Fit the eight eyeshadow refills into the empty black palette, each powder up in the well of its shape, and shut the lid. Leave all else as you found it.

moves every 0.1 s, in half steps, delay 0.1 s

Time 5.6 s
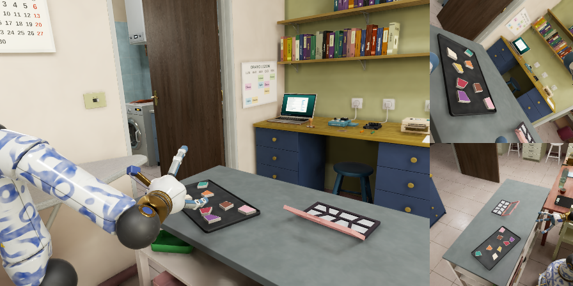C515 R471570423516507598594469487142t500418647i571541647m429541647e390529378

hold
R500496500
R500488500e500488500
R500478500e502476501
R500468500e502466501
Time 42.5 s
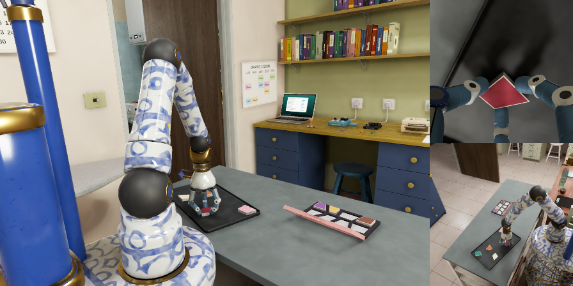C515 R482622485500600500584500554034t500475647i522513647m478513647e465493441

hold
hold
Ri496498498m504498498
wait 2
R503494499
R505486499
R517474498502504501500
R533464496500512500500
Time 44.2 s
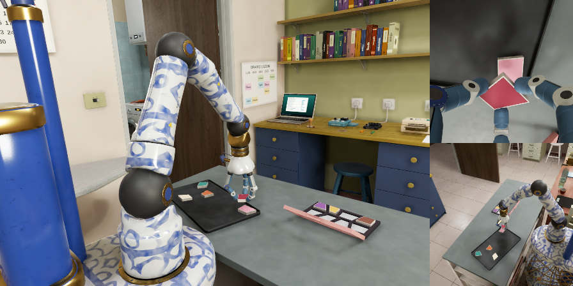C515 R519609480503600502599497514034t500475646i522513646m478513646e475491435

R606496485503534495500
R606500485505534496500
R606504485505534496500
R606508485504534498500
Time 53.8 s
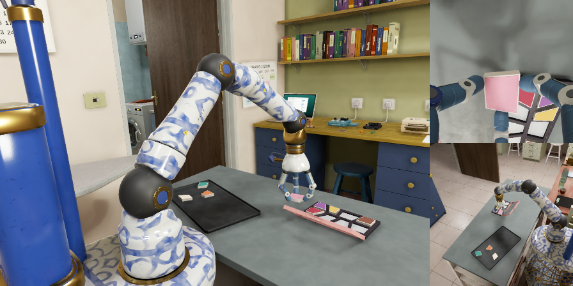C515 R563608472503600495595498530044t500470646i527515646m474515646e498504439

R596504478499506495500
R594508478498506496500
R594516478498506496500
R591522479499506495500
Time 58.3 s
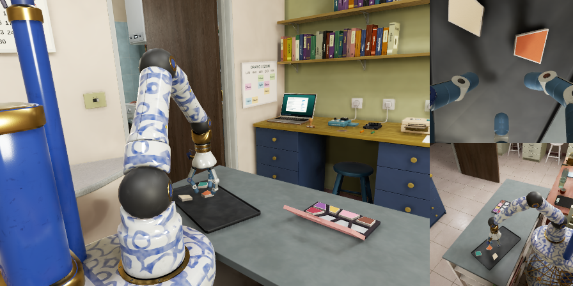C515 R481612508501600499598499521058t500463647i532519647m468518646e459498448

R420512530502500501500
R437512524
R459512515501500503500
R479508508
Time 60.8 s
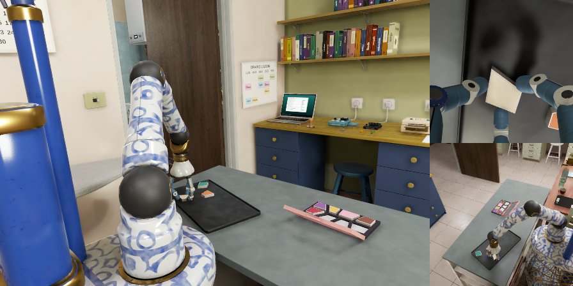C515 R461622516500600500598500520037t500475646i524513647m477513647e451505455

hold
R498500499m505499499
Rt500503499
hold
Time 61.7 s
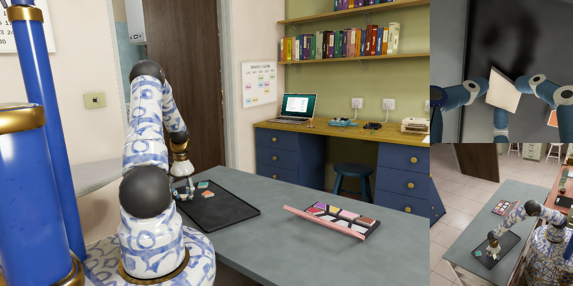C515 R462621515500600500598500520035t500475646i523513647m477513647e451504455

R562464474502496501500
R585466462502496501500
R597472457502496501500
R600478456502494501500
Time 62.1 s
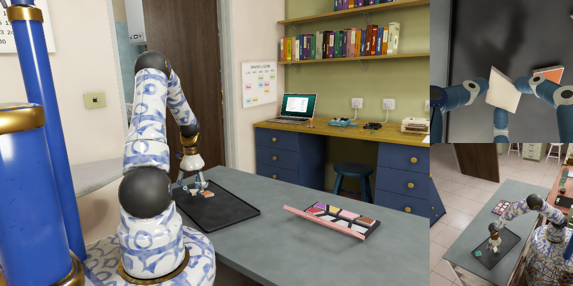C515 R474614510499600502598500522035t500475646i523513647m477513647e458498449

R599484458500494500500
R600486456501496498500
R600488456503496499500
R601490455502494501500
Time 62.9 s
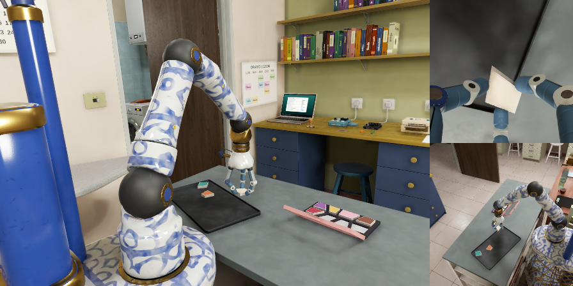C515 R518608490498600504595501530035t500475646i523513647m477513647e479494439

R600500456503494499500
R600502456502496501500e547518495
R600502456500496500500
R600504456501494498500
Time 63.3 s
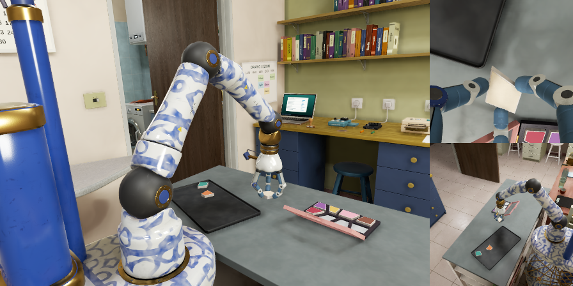C515 R540608481497600506594501534035t500475646i523513647m477513647e490497436

R600508456503494499500
R600510456503496499500
R598516455503496499500
R594520458503496499500i495499498
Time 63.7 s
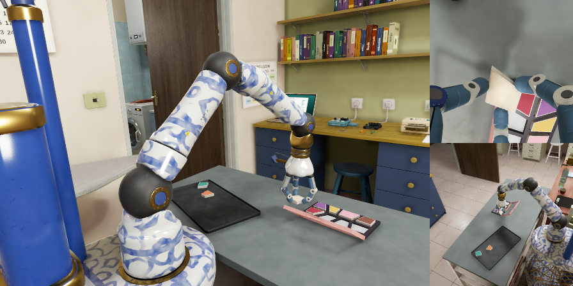C515 R562610471496600507593501538035t500475646i523513647m477513647e504504434

R578522465503496499500
R557524473501496498500
R537524484
R520522493501498498500
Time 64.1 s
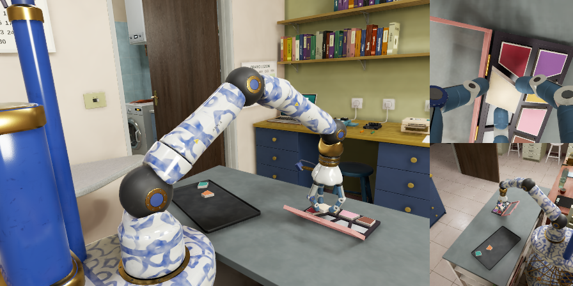C515 R580615463495599509591501541035t500476646i523513646m477513647e516514431

R508514498
R501504498501500498500
hold
hold
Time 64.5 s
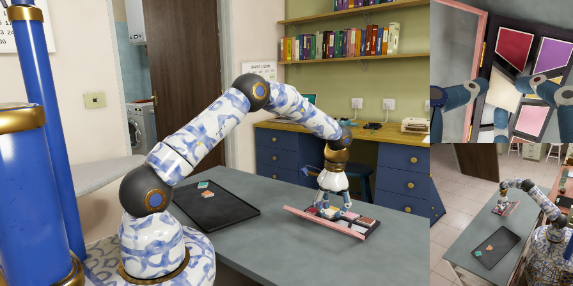C515 R582618462496599509591500542035t500476646i523513646m477513647e518517431

R497506501499500497500t500502500i496499500m504499499
R497512501499500495500t500501500i499500500m501500500
R497508501t500499500i501500500m499500500
R498502499498500499500t500498500m499501500
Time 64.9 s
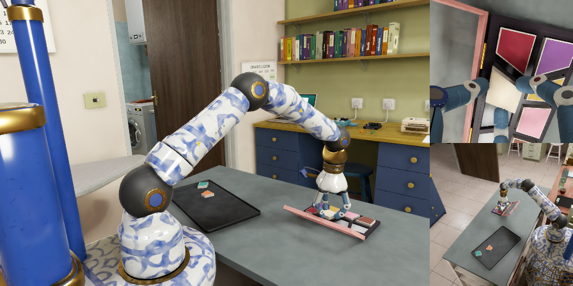C515 R582620462498600509591498541036t500476646i523514647m477513647e517516431

R500496500t500497500i501501500m498501500
R499492502t500497500i502501500m498501500
R486480508500502500500t500494500i505503500m495503500
R468468519500506500500t500493500
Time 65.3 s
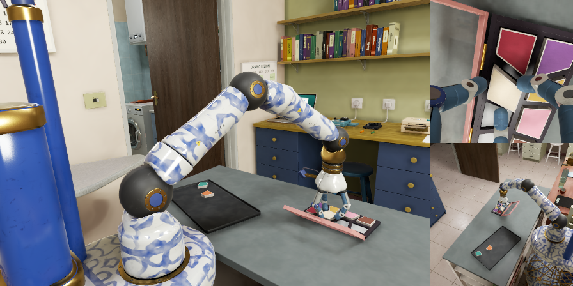C515 R582619462498600508591498542041t500473646i525514647m475514647e517516432

R443464534499512502500
R427468545497518501500i502501500
R418474549497520501500m499501500
R415478550498520503500
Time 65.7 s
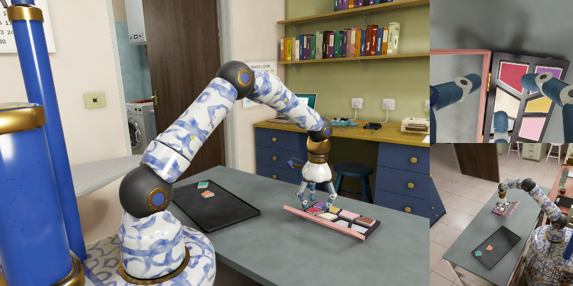C515 R571612469499600508594498533052t500466646i529517647m470516647e508508434

R414482552498520503500
R414486552496520502500
R414490552496520502500
R414492552499520502500
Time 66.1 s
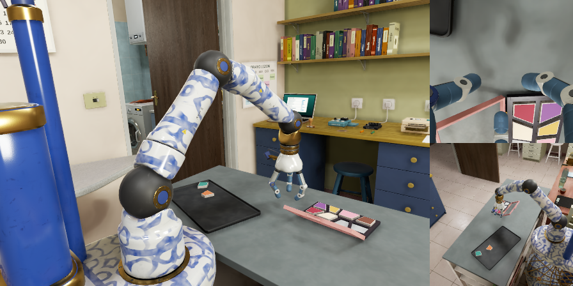C515 R552608481499600506598500518053t500466646i530517647m470517647e495501439

R414492552499520502500
R414494552498518503500
R414498552498518503500
R414498552497520501500
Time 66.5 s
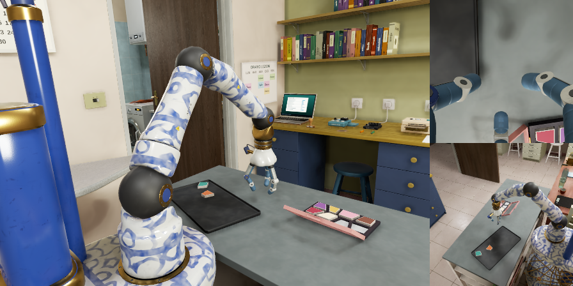C515 R533606492499600504600501503053t500466646i530517647m470517647e483499443

R413498553497520501500
R413502553499520502500
R416506553499520502500
R415506550499520502500
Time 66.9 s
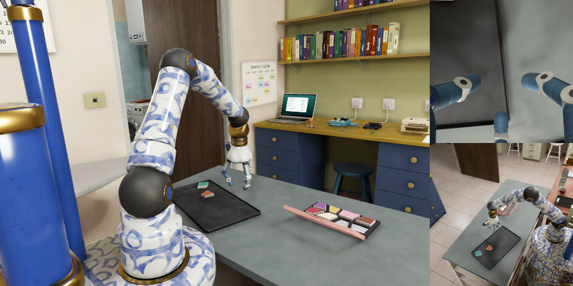C515 R514607504500600502599501488053t500466646i530517647m470517647e473499447

R414510552497520501500
R415514550497520501500e450522531
R424520546500518500500
R433526540500516500500
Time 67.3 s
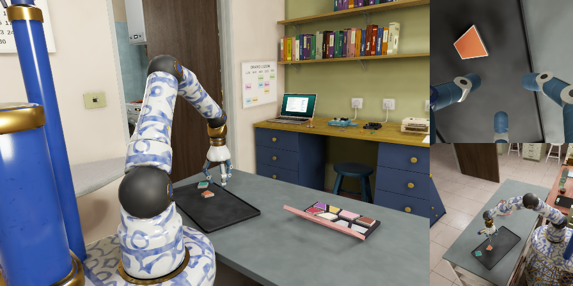C515 R495609515500600500596500472053t500466646i530517647m470517647e462503453

R453528528499512502500
R474528517499508502500
R490518506500506500500
hold
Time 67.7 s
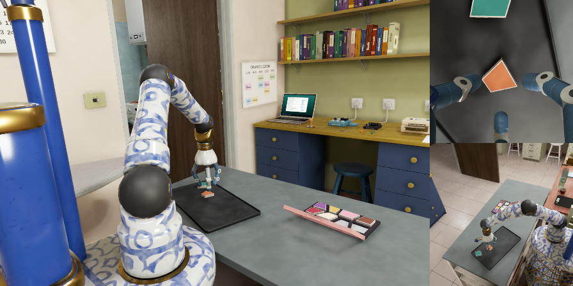C515 R484615522500600499593500463053t500466646i530517647m470517647e457508459

hold
hold
R500514500t500502500i497499500m504498500
R498530499t500505500i495497500m505497500
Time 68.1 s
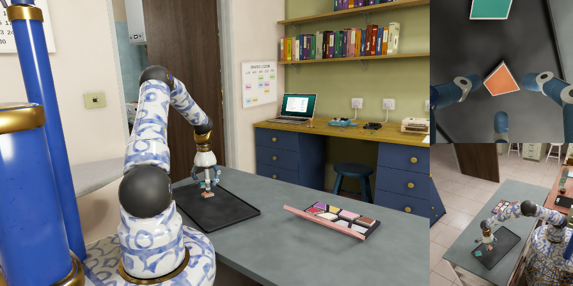C515 R484616522500600500592500462053t500466646i530517647m470517647e456508459

R500530500m505497500
R501522498t500504501i495497500m505497500
R501514498502500501500t500504501i495497500m505497500
R500506500t500505500i495497500m505497500
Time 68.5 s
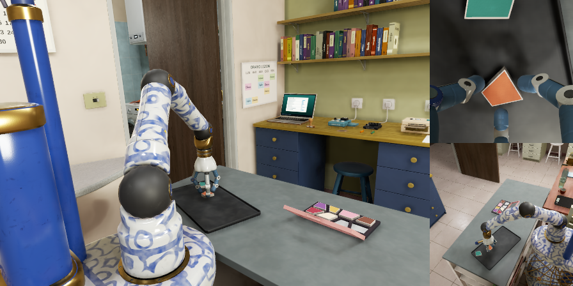C515 R484622522500600500592500462042t500471647i525514647m475514647e457511461

Rt500506500i495497500m506497500
R500500500t500506500i495497500m506497500
Rt500503499i496498498m505498498
Rt500504498i495497497m505497497
hold
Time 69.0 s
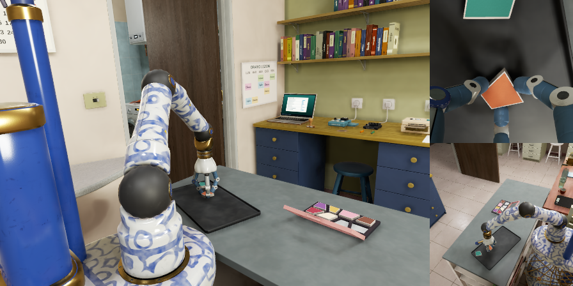C515 R483622522500600500592500462033t500475648i521512648m479512648e457511461

hold
hold
R501492498
R504486498500498500500
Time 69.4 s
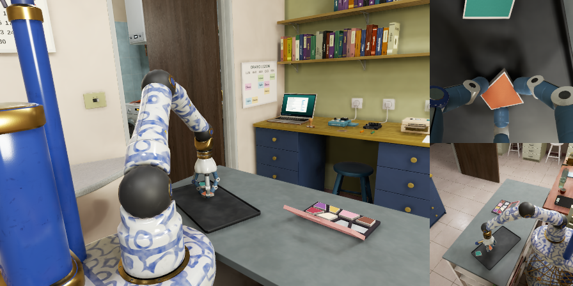C515 R483623522500600500592500462033t500475647i521512647m479512647e457511461

R511480493500492500500
R519476488500486500500
R527476481500476500500
R536476477501466498500
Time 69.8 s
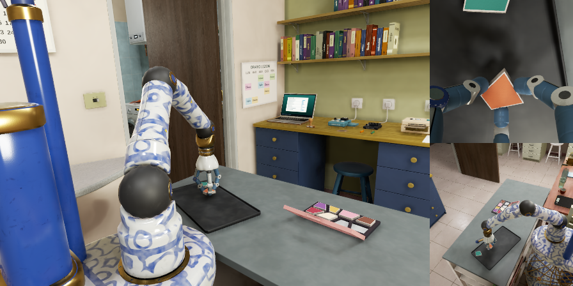C515 R486619520500600500595501467033t500475647i521512647m479512647e459509459

R540480475501462498500
R543482474500462500500
R544484472500464500500
R544486472502464501500
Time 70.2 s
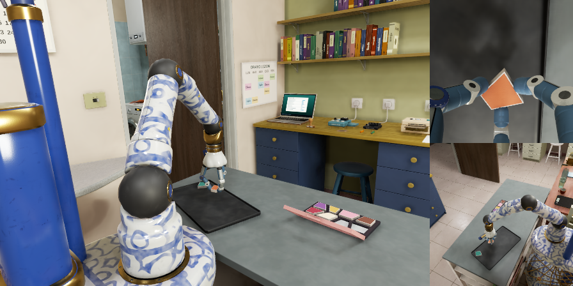C515 R494614515500600501600500495033t500475647i521512647m479512647e465504454

R542488471502464501500
R544490472501462498500
R544492472501462498500
R544492472500464500500
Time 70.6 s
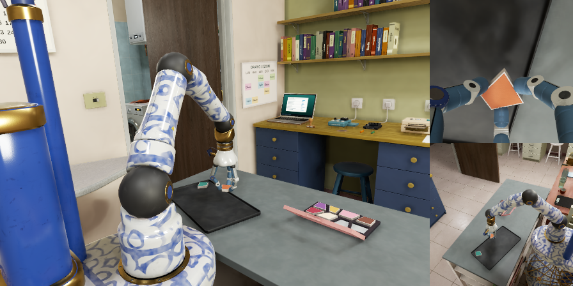C515 R504611509499600502597500523033t500475647i521512647m479512647e472501450

R544492472500464500500
R544492472501462498500
R544494472501462498500
R545494471501464498500
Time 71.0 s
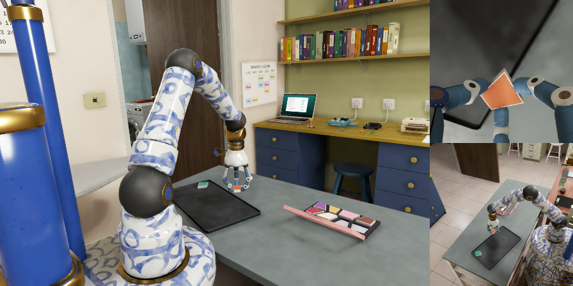C515 R514610503499600502587500550033t500475647i521512647m479512647e478499446

R545494471501464498500t500504498i496498499
R545496471501462498500
R544496472500462500500
R544496472502464501500
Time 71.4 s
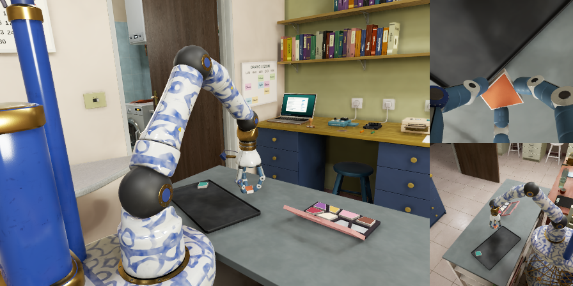C515 R524609496499600503569499573033t500475647i521512647m479512647e485498441

R544496472503464499500
R545496471502462497500
R545498471501462498500
R544498472501464498500
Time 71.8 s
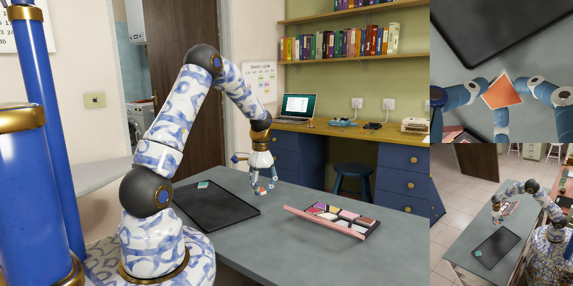C515 R533608490498600504545497589033t500475647i521512647m479512647e491498437

R546498473501464498500
R544498472501462498500
R545500471501462498500
R545500471504462498500
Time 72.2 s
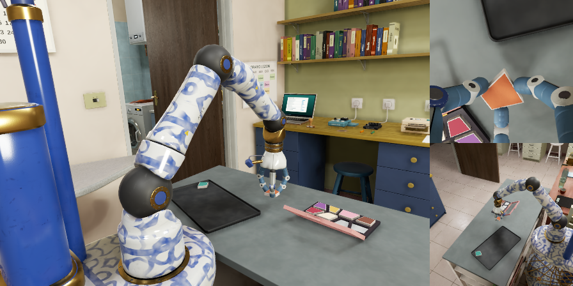C515 R543608484497600504518496598033t500475647i521512647m479512647e498499433

R544500472504464498500
R545500471501464498500
R544502472501464498500
R543502470502462497500i495498498m504496498
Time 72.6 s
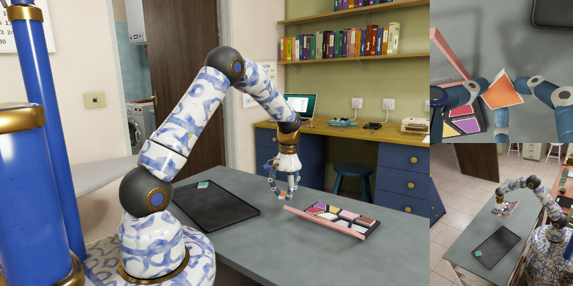C515 R553608478497600506490494599033t500475647i521512647m479512647e504501428

R544500472502462497500
R544502472502464497500
R544504472502464497500
R545504471501462498500
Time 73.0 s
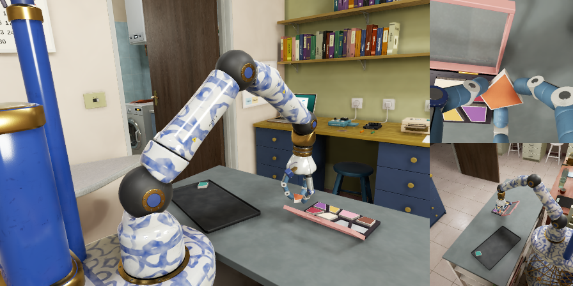C515 R563609471497600506462493592033t500475647i520512647m479512647e510504424

R545506471501462498500
R544506472502464497500
R542506471502464497500
R544506472504464498500
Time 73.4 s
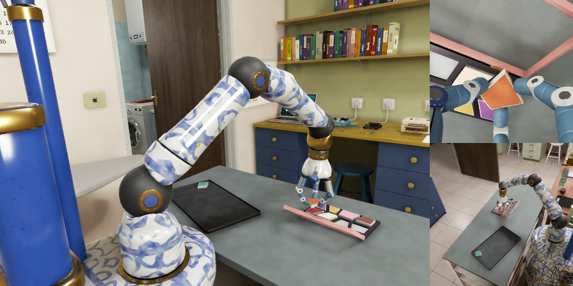C515 R573610465496600506437493577033t500475647i520512646m479512647e517508419

R544510472504462498500
R542512471502462497500
R541514473502464497500m506498498
R540516475502464497500
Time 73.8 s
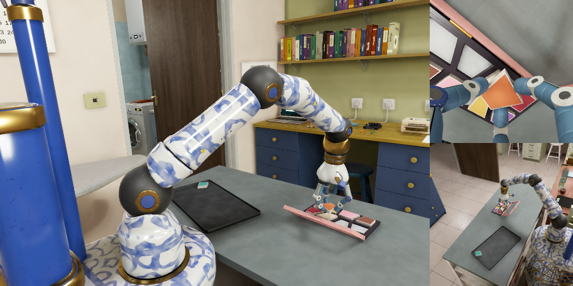C515 R582612459496600508417492556033t500475647i520512646m479512647e523513414

R533518480502470497500
R521518487502478497500
R512516491501484498500
R506514494501488498500
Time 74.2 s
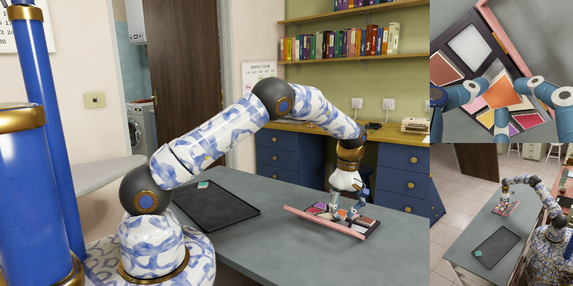C515 R589616455495600508407493535033t500475646i521513647m479512647e528520411

R503508499501494498500
hold
hold
hold
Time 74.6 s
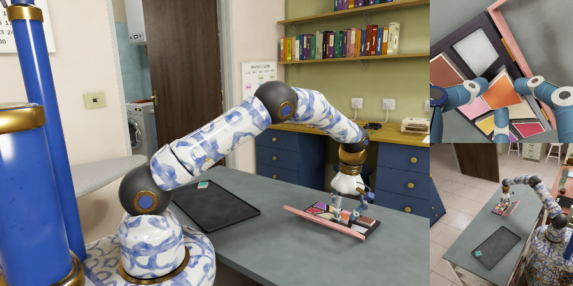C515 R590618454496600509405493530033t500475646i521513647m479512647e529521411

R500508500500498504500t500502499i498498499m503498499
R501514498499498506500t500499500i499500500m501500500
R503510499i501501500m499501500
Rt500498500i501501500m498501500
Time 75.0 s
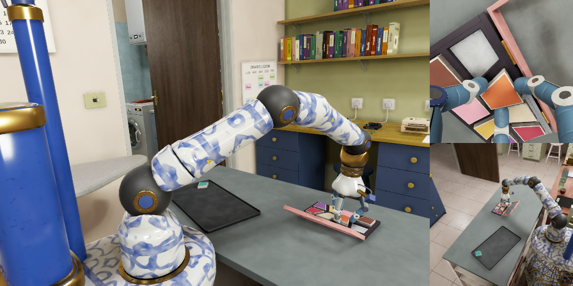C515 R591620454493599508405491529034t500474647i521513647m479513647e530523411

R500498500t500498500i502501500m498501500
R499494502t500497500i503502500m497501500
R486482513500502500500t500492500i507504500m492504500
R466470526499506502500t500488500i511506500m489506500
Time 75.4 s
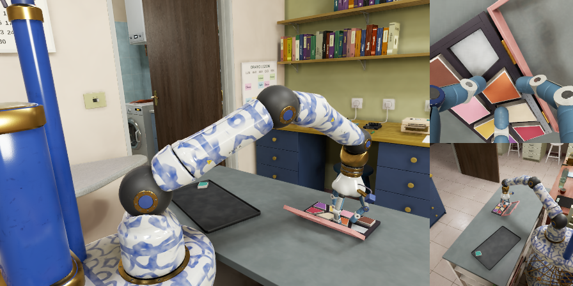C515 R590619454493599508405491529040t500471647i524514647m476514647e530523411

R444470544499512502500t500491500
R429476558497516501500m495503499
R420480565497516501500
R419486566497518501500
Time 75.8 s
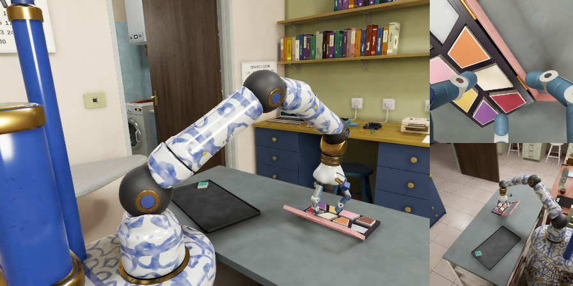C515 R577613465494600507408491538061t500461647i533520647m467519647e524515415

R419490566497518501500e454468543
R418492565497518501500
R418492565497518501500
R420494565497516501500
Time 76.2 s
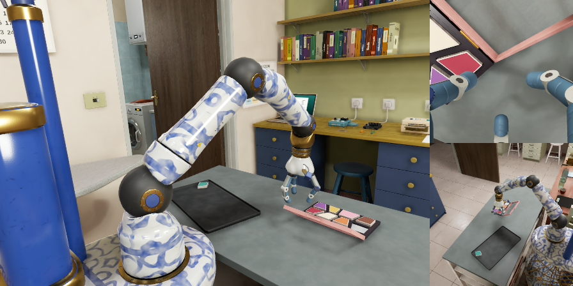C515 R559611479495600506414493551062t500461647i534520647m466519646e514508424

R419496566497516501500
R418498565497518501500
R420498565500518500500
R420498565500516500500
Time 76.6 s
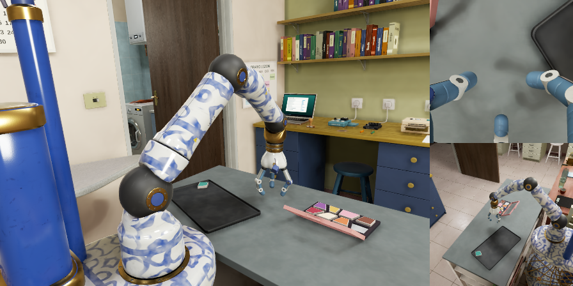C515 R541610494496600504422494562062t500461647i534520647m466519646e505505433

R419500566497516501500
R419502566497518501500
R418502565498518499500
R418500565498518499500
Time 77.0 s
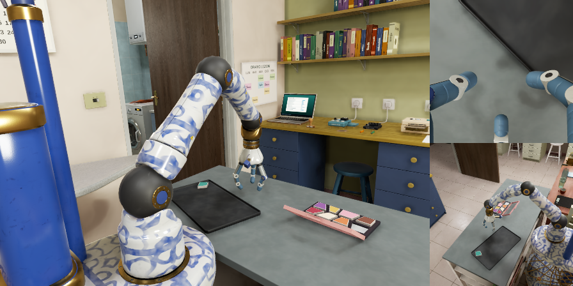C515 R524610509497600503431496572062t500461647i534520647m466519646e497505442

R419502566500518500500
R420504565499518502500
R418504565499518502500
R418506565498516499500
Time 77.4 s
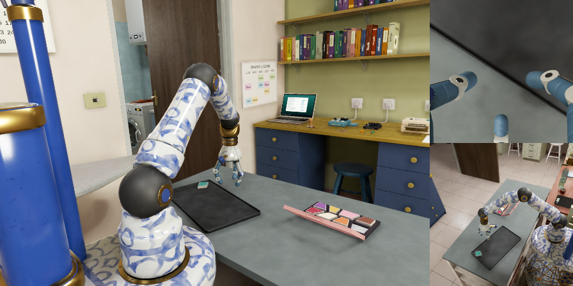C515 R505611523498600502442497581062t500461647i534520647m466519646e488509452

R420506565498516499500
R420508565500518500500
R425510561500516500500
R435510552500514500500
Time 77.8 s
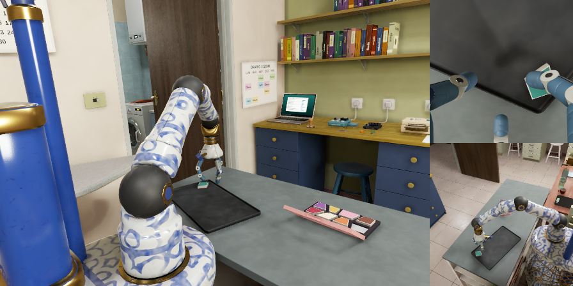C515 R488613537499600500453499588062t500461647i534520647m466519646e478517462

R452512539501512498500
R466512526501508498500
R482506515
hold
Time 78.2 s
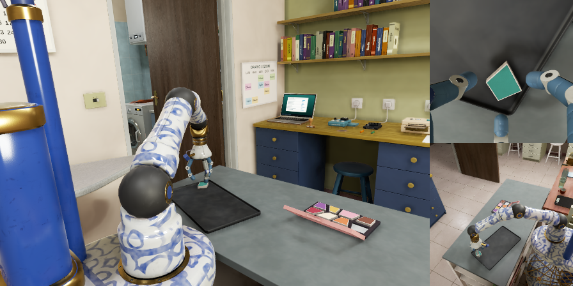C515 R478615545500600500460500592062t500461647i534520647m466519646e471525468

hold
hold
hold
R505518503500498500500
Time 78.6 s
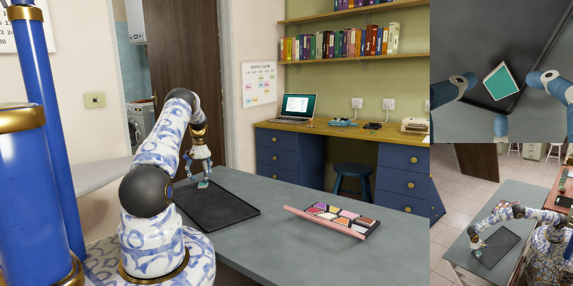C515 R478615546500600500460500592062t500461647i534520647m466519646e471525468

R509534505
R506534506500498500500
R502524501
R500514500
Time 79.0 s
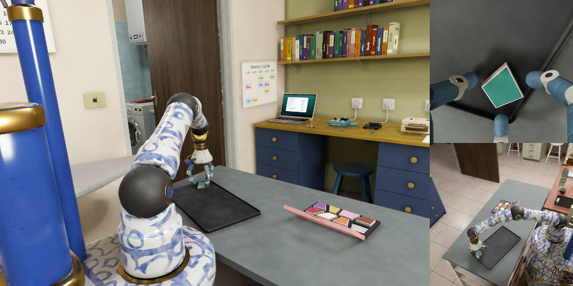C515 R479622546500600500459500591062t500461647i534520647m466519646e472529470

hold
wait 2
R498500499t500506500i495497500m504498500
Rt500511500i490494500m509495500
R498500499t500512500i489494500m510494500
